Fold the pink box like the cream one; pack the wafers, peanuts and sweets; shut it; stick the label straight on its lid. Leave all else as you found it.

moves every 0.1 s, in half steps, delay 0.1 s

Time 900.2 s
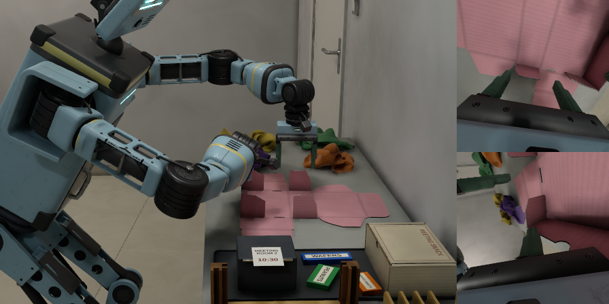C517 R513642673505556583498583444000e477612558 L551643678499600500400499505087e498579736

L504556501
L499544502
L493522502
L484506503
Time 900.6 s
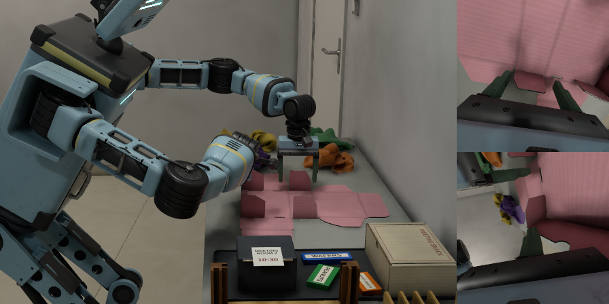C517 R513642673505556583498583444000e477612557 L551654678500600500400500505087e499585734

L485492501
L485486499
L483484500e498482512
L478484502
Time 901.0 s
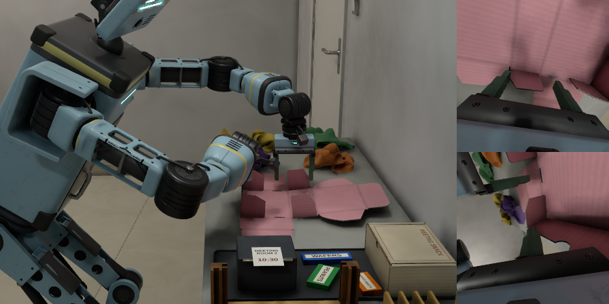C517 R513642673505556583498583444000e477612557 L548651678501600500400501505088e498584737

L473486503
L470486501
L465490502
L461492500
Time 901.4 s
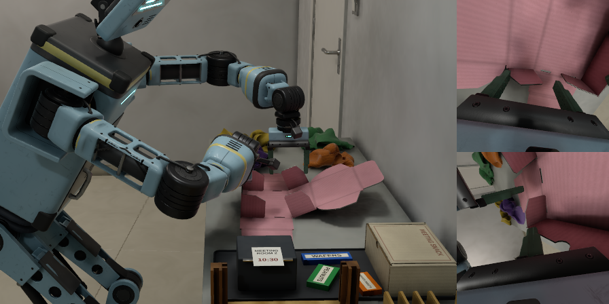C517 R513642673505556583498583444000e477612557 L544646679502600500400502505088e497580740

L459496502
L458498503
L458504503
L461510502500500506493
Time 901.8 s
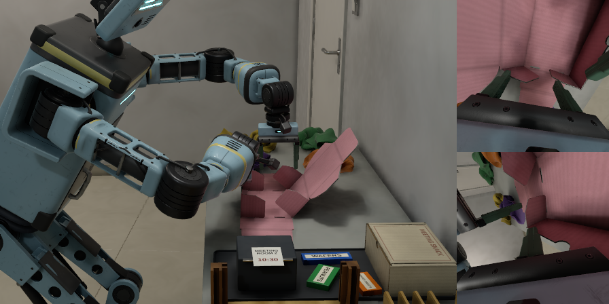C517 R513642673505556583498583444000e477612557 L536643679503600500400503505088e495578745

L465514502
R499540502492500503500 L470516501500500506490e498500506
L478520500
L485520501500500504495
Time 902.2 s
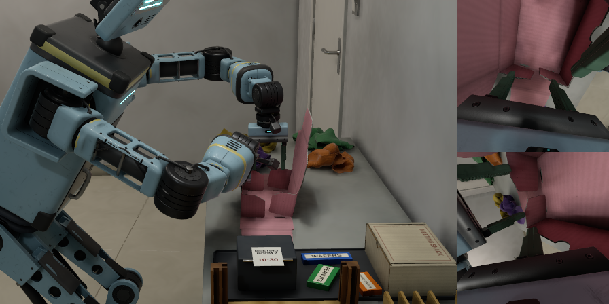C517 R513642673505556583498583445000e477612557 L529644679502600500400502505071e494578748

L490524503
L490526503
L490528503
R500532500
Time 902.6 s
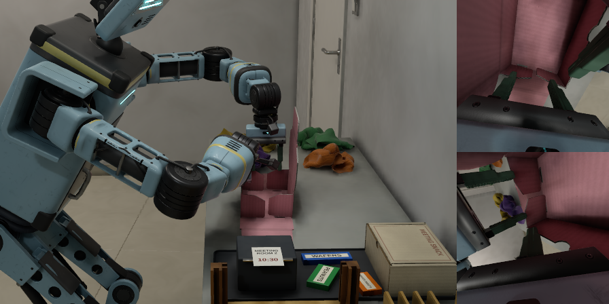C517 R513642673505555583498583445000e477612557 L528644679502600500400502505065e494578749

R501496498490500503500
R504460489487500501500
R512450456478498500500
R516462423473496498500
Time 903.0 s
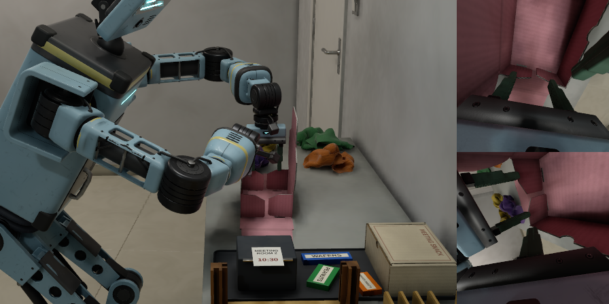C517 R513637671504560580498580440000e478609557 L528644679501600499400501505065e494578749

R521486405468494499500e498440459
R522498401466494500500
R523502400464494499500
R523502400464492499500
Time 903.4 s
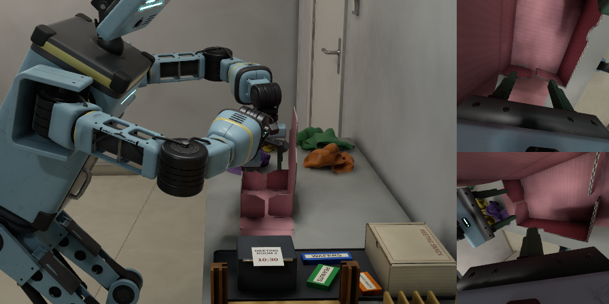C517 R517634650502578563500563422000e478597549 L528644679501600499400501505065e494578749

R523502400464492499500
R522502401464494499500e493458478
R522502401466494500500e493458480
R522500401467494498500
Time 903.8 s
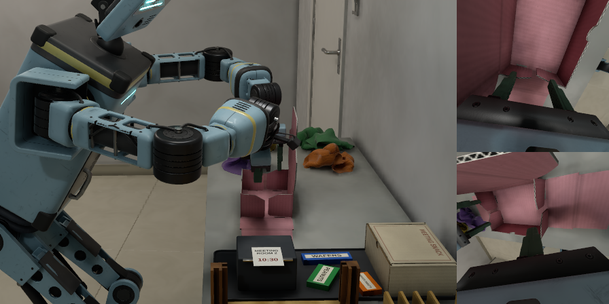C517 R521634631500590543504543410000e477589544 L528644679501600499400501505065e494578749

R524502402465494497500
R522504401464494499500
R524504402466494500500
R523510404467494498500e495478492
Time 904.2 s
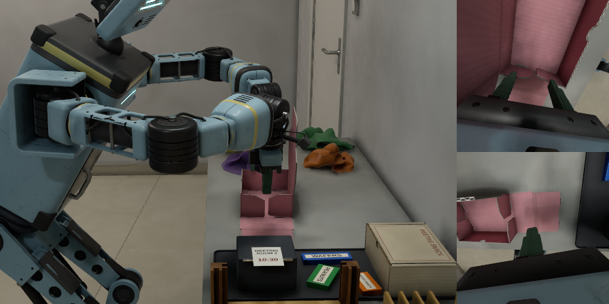C517 R526634607500599516510516402000e475582541 L528644679501600499400501505065e494578749

R523534421475496499500
R521558444485498499500
R516570463
R515564478
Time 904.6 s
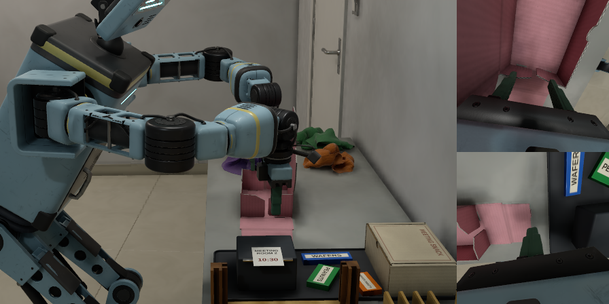C517 R530643591500600500512500401000e474582539 L528644679501600499400501505065e494578749

R511552487
R508538490
R504520495
R503508499
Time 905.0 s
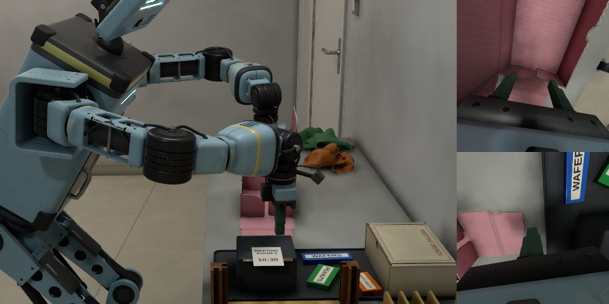C517 R532653588500600500512500401000e473587539 L528644679501600499400501505065e494578749

hold
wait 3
R504502501
hold
hold
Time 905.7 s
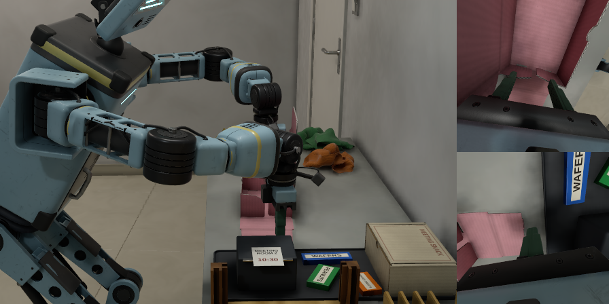C517 R532653588500600500512500401000e473588539 L528644679501600499400501505065e494578749

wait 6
R502522501
R502538501e502510505
R500536500
R502520501
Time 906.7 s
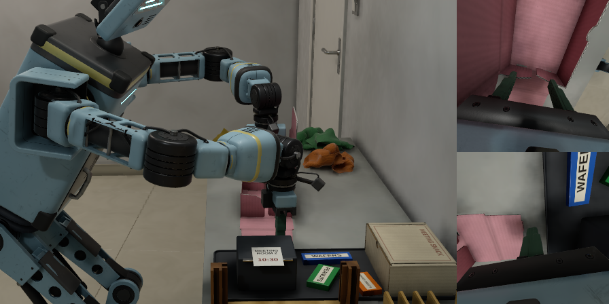C517 R532657588500600500512500401000e473589540 L528644679501600499400501505065e494578749

R500514500
R501510503
R501506513
R503502525499500497500
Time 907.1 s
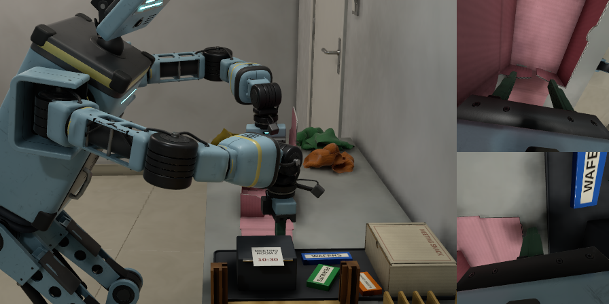C517 R532661588500600500512500401000e474590540 L528644679501600499400501505065e494578749

R504494518499500487500
R503488510499500474500
R501480509499498468500
R500476511501500464500
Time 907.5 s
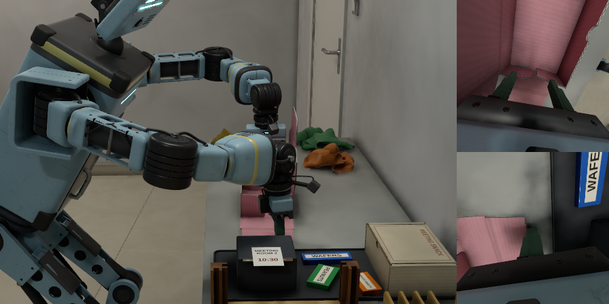C517 R533660591507600499512498401000e473590539 L528644679501600500400501505065e494578749

R501472515501502462500
R500470517503506463500e479492475
R500472523508514467500
R498474527511520472500
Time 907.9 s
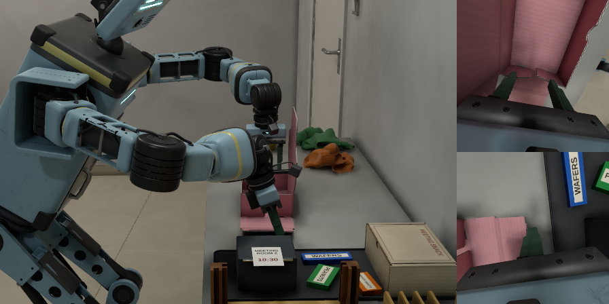C517 R533654592537593497508494400000e468589533 L528644679501600500400501505065e494578749

R499476532509516476500
R502478535508508479500
R501482537504504484500
R502488541502500488500
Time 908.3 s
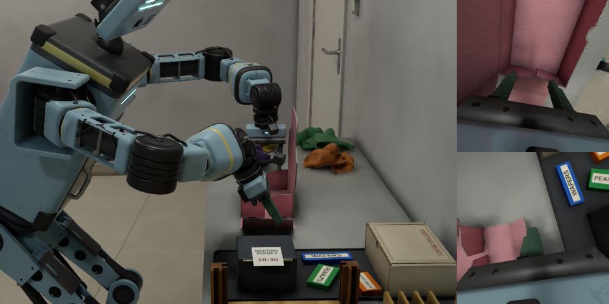C517 R533648596552585496496498400000e467590532 L528644679501600500400501505065e494578749

R500500551500498494500
R500506556e531504537
R500488556e532494540
R501466554e530486539
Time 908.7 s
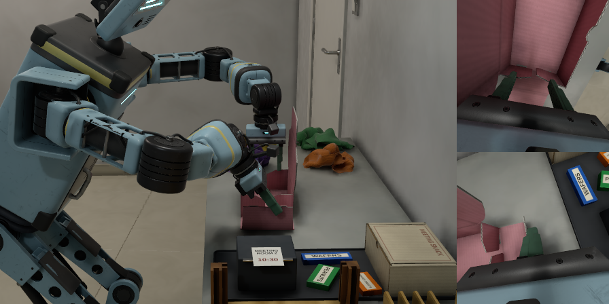C517 R533646607559581497495500400000e472591538 L528644679501600499400501505065e494578749

R503460559e532482544
R505466566e534484551
R505476572e534492558
R506488575e533500566
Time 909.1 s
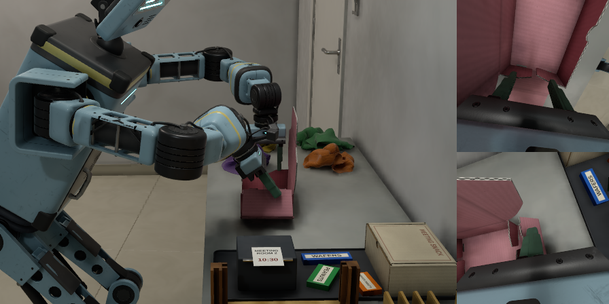C517 R533639617558581497495500400000e479588547 L528644679501600499400501505065e494578749

R506504575e529504564
R506516570
R504528557
R503536542
